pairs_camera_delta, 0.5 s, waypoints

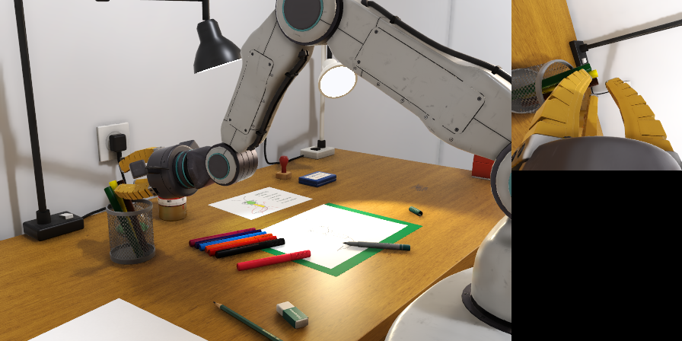R -233 18 958, -80 13 58, -23 -97 -10, 29. Camera 393, -1 -97 -25

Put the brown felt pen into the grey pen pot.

position x=+42 y=-37 z=-39 rotation rx=+0.0 ry=-0.1 rz=+0.0 grip=+26
